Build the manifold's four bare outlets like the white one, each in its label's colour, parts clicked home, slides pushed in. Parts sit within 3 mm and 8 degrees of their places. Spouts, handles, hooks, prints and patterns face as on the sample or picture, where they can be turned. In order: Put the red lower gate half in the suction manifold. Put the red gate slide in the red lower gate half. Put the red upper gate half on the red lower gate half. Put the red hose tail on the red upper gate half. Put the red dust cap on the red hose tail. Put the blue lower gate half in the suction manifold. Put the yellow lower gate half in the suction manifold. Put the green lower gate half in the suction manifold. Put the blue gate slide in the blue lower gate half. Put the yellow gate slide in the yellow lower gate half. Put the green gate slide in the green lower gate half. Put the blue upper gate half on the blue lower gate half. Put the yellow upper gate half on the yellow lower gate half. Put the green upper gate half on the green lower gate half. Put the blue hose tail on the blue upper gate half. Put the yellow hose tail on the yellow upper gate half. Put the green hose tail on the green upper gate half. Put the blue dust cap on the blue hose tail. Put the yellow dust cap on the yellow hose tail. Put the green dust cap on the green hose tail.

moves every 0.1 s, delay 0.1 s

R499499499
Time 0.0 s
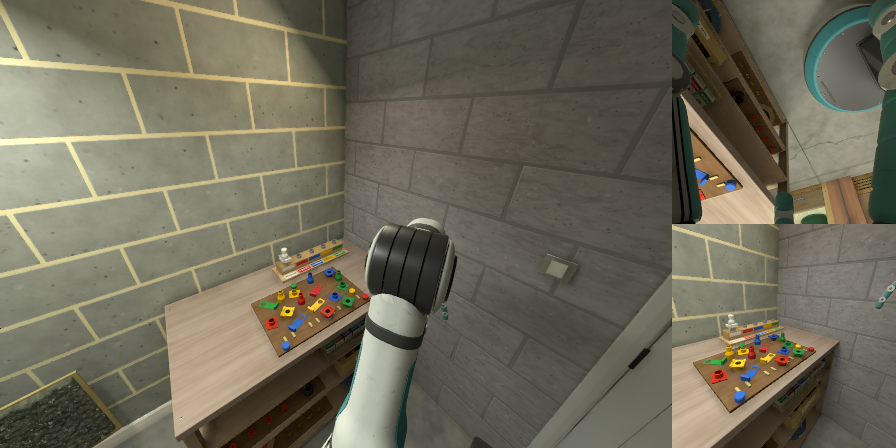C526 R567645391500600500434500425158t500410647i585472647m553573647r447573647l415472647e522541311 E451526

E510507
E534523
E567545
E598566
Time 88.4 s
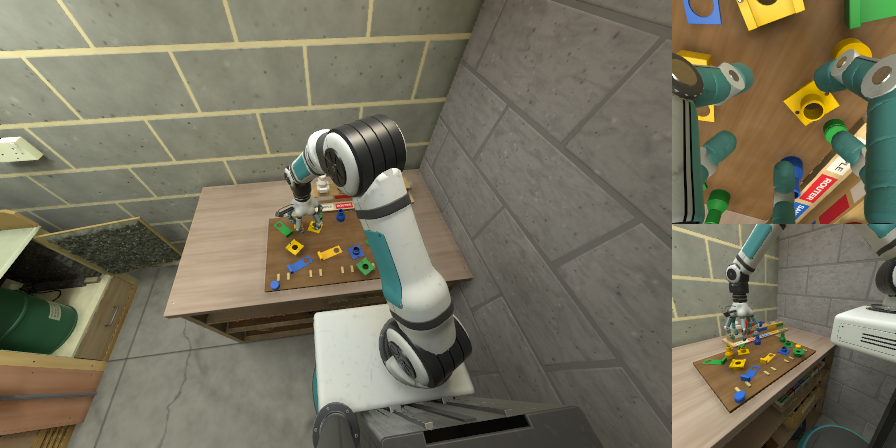C554 R465683383501600500541500591076t500454647i544485646m527537646r473537646l456485646e506550321 E493554

R474519470500518501500
R481516477500514501500
R488511485500509501500
R494506492500505501500
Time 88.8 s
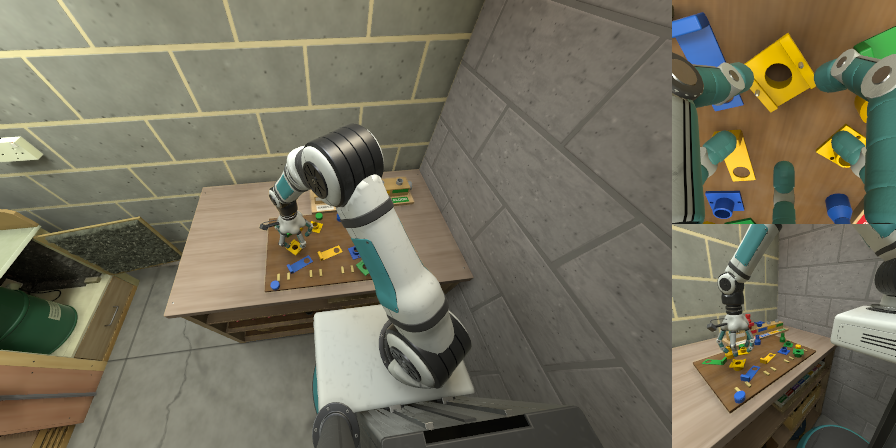C554 R456690373501600500559500580076t500454647i544485646m527537646r473537646l456485646e500553319 E493554

hold
hold
hold
hold
R500506499500499500500
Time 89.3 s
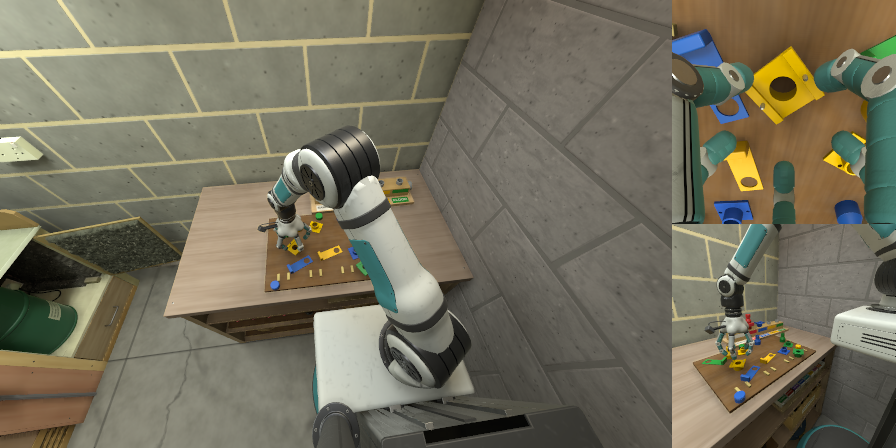C554 R455691373500600500561500579076t500454647i544485646m527537646r473537646l456485646e499553319 E493554

R500513500
R501516500500499500500
R501516500
R501515499
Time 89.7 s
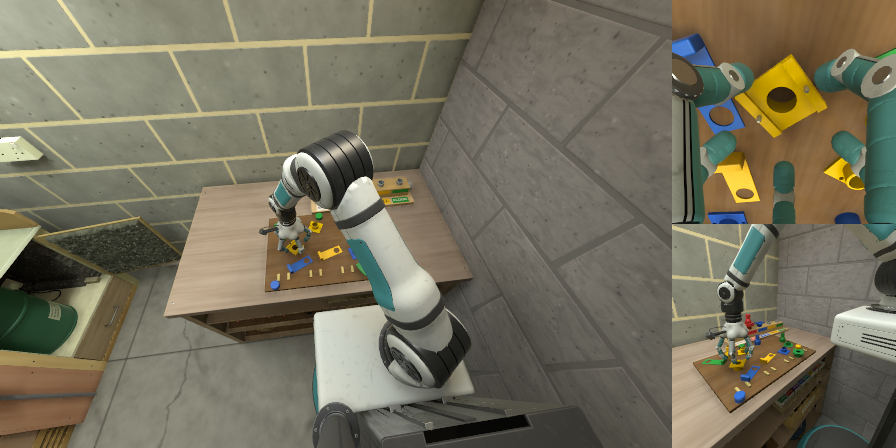C554 R455698373500600500560500580076t500454647i544485646m527537646r473537646l456485646e497557322 E493554

R501514499
R501512499
R501510499
R501505499
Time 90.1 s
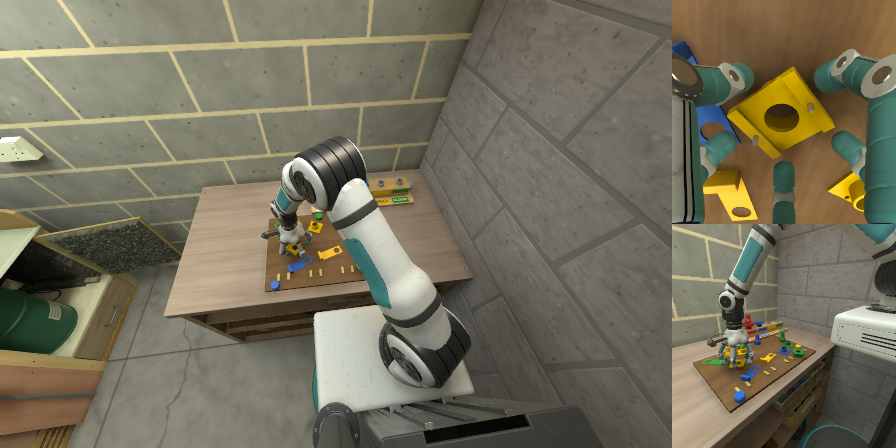C554 R455704373500600500560500580076t500454647i544485646m527537646r473537646l456485646e495561324 E493554

hold
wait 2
Rt500504500i497501500m498498500r502498500l502501500
Rt500505500i496502500m497497500r503496500l504502500
Rt500505500i496502500m497496500
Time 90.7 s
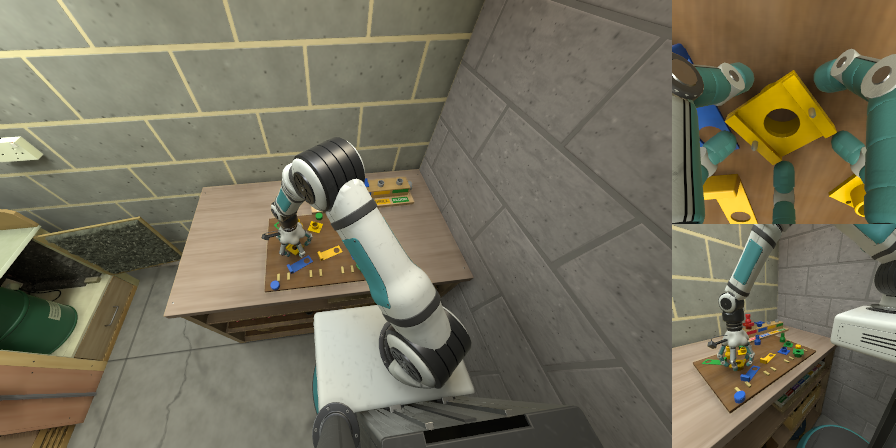C554 R455704373500600500560500580073t500456647i543486646m527536646r474536646l457486646e495561324 E493554

Rt500505500i496502500r502496500l504501500
Rt500505500i496501500m498496500r502496500l504501500
Rt500505500i496501500m498497500r502497500l504501500
Rt500505500i496501500m497497500r503497500l504501500
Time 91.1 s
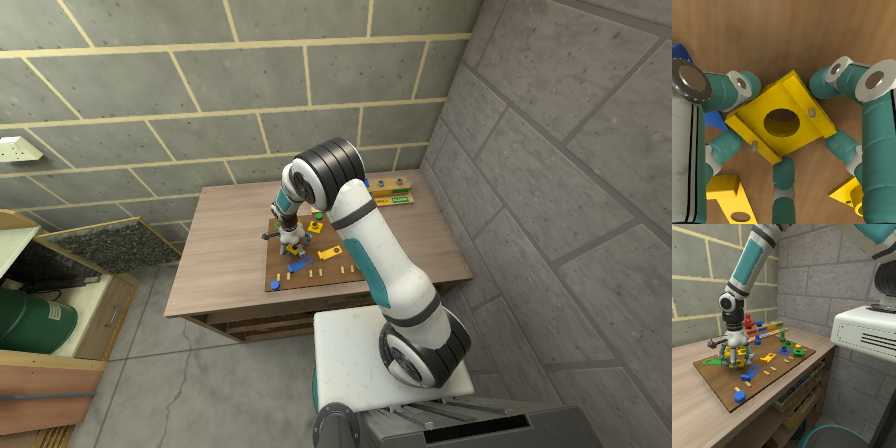C554 R455704373500600500560500580062t500462647i538488646m524532646r477532646l462487646e495561324 E493554

Rt500501500i496501500m497497500r500501500l504501500
Ri501500500m500501500
Rt500502499i499500500m500499500r501499500l500500501
Rt500506498i494502498m497495498r504494498l505502498
Rt500510497i488503496m493489496r507489496l510503496
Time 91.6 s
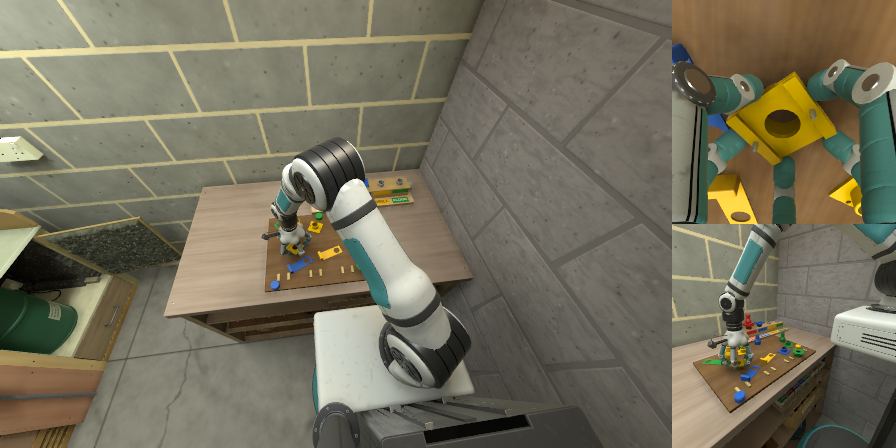C554 R455704373500600500560500580059t500464647i536489647m522531646r478531646l464488647e495561324 E493554

Rt500511496i485504495m491487495r509488495l513504495
Rt500511496m493488496r507489496
R501494499m494489496
R501486499
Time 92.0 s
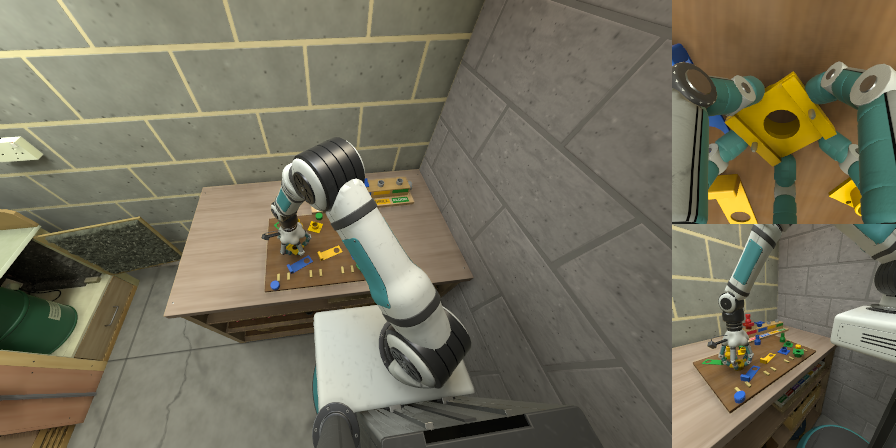C554 R455704372500600500560500580055t500465646i535489646m520530646r480530646l466489646e495561324 E493554

R501482500
R501482500
R501487499
hold
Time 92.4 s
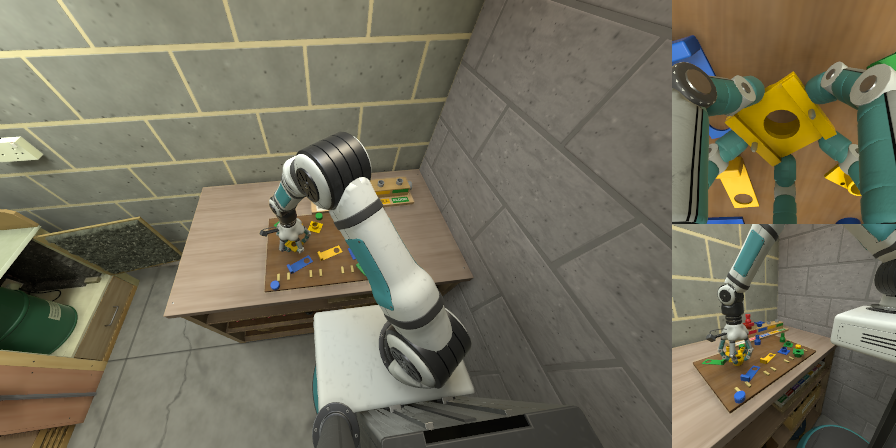C554 R455697373500600500560500580055t500465646i535489646m520530646r480530646l466489646e497557322 E493554

hold
Ri487503496m496489497r505489497l512502496
hold
B500496500
B500484500
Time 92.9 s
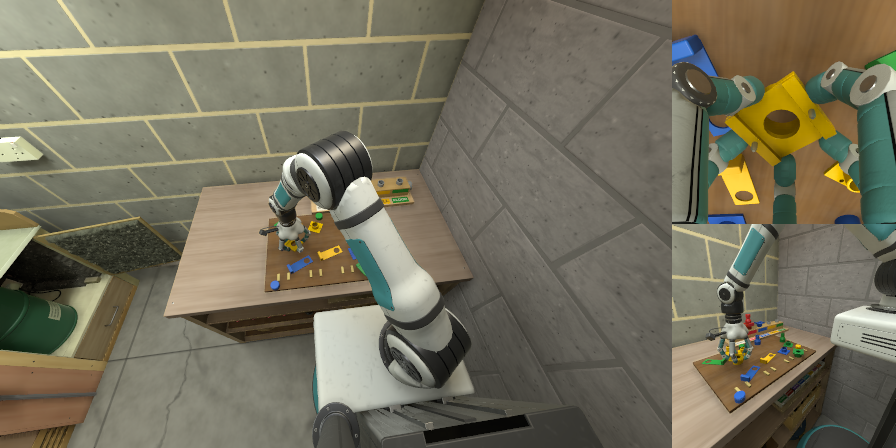C554 R455697373500600500560500580056t500465646i535489646m521530646r479530646l466489646e498557322 E493554

B501469499
B501456499
B501449499
B501449499
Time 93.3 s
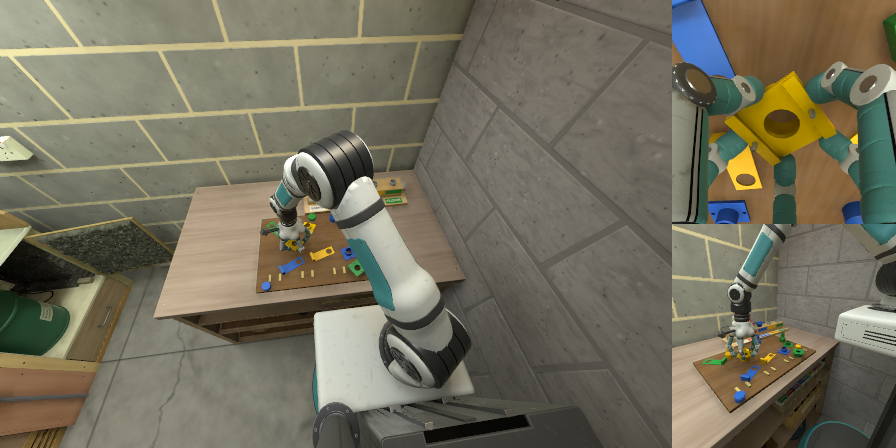C554 R456697373500600500560500580056t500465646i535489646m521530646r479530646l466489646e502556322 E493554

B501456499
B501468499
Ri486502495m496488496r504489496l513502496 B501485499
hold
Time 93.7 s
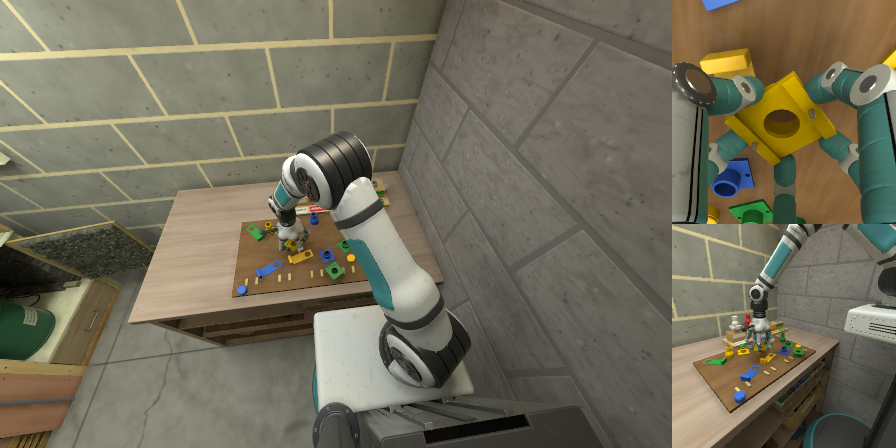C554 R454697373500600500559500580056t500465646i535489646m521530646r479529646l466489646e496557321 E493554

hold
hold
hold
hold
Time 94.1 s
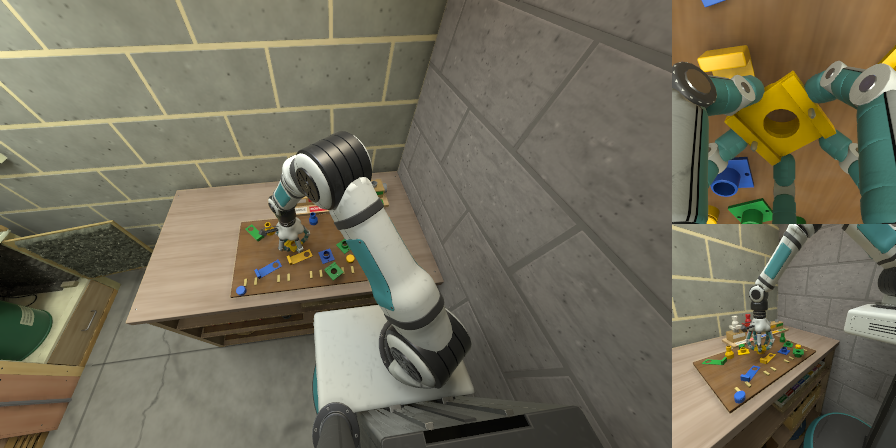C554 R455697373501600500559500580056t500464647i535488646m521529646r479529646l466488646e498557322 E493554

hold
hold
hold
R503492502500499500500
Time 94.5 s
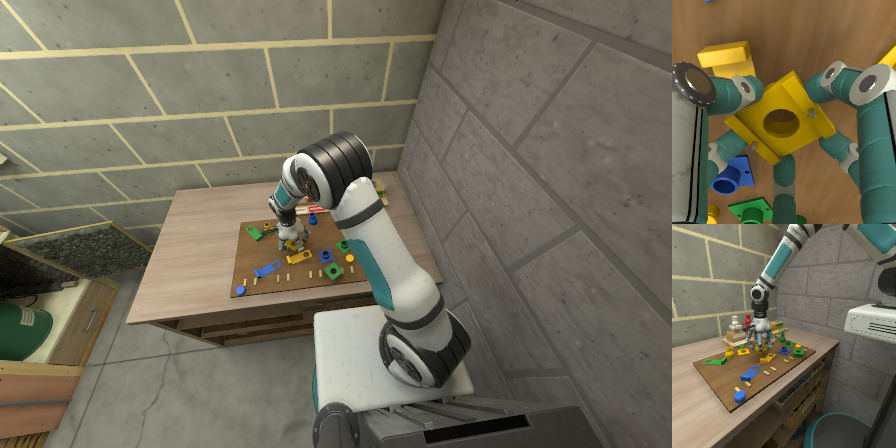C554 R455697373500600500560500580056t500464647i535488646m521529646r479529646l466488646e497557321 E493554

R507485506500498500500
R515479515500495500500
R523477525500492500500m497489496r503490497
R529477533500491500500
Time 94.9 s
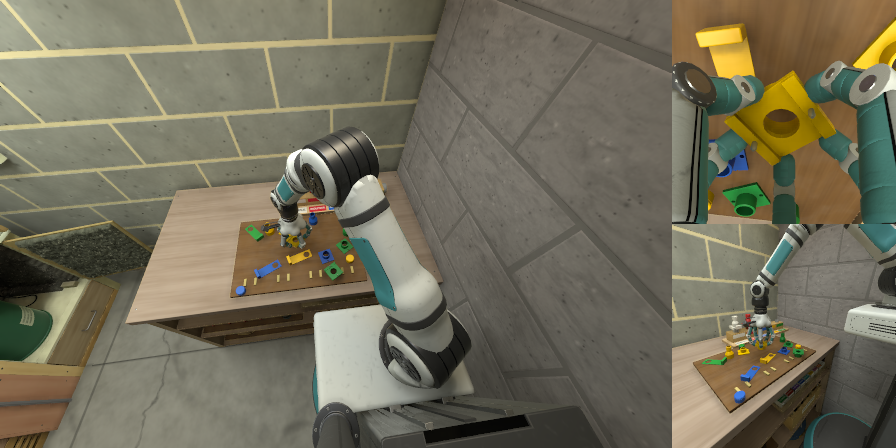C554 R459690378500600500555500584056t500464647i535488646m521529646r479529646l466488646e503553322 E493554

R532479537500490500500
R534483539500489500500
R534485540500489500500
R534487539500489500500
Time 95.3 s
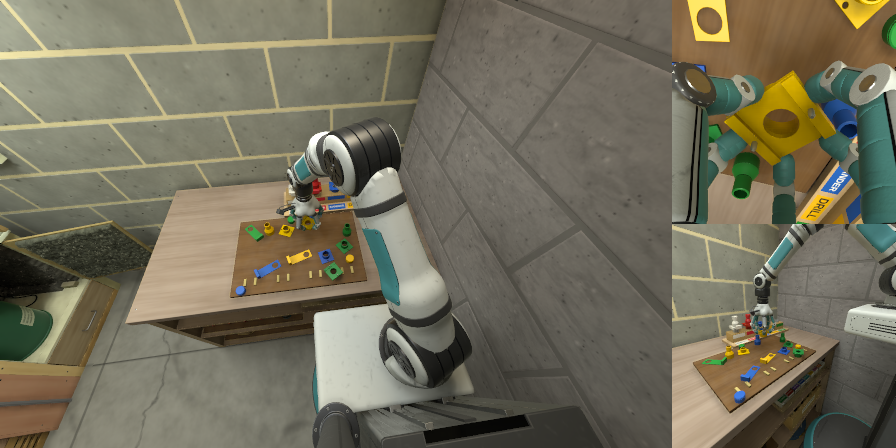C554 R473682395500600499541501591056t500464647i535488646m521529646r479529646l466488646e511554327 E493554

R534487539501488500500
R535488540501488500500
R535490540500489500500
R535492540500489500500
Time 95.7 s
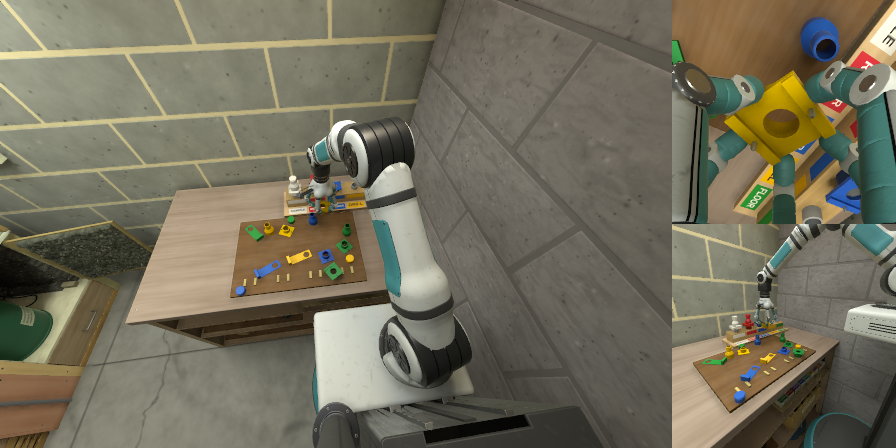C554 R488677413500600499524501597056t500464647i535488646m521529646r479529646l466488646e518558334 E493554

R535493540501489500500
R535494540501489500500
R535496540501489500500
R535499540501488500500
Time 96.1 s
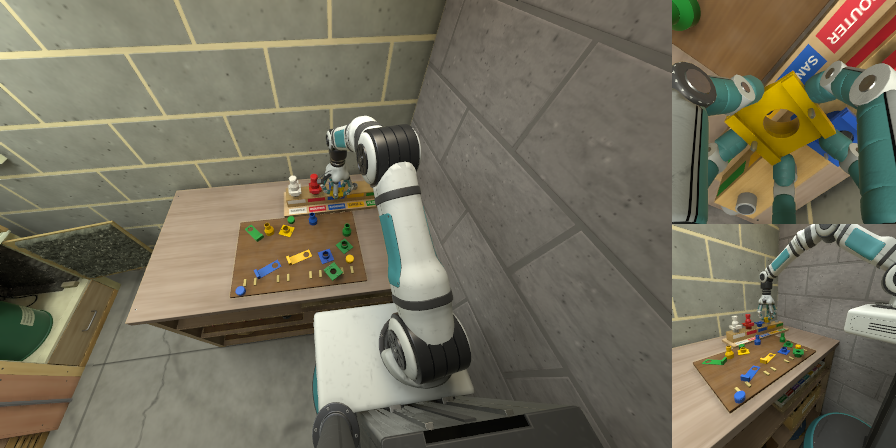C554 R503675431500600499507501600056t500464647i535488646m521529646r479529646l466488646e525568343 E493554

R535501539501488500500
R532505535500490500500
R526509529500492499500
R516511518501495499500
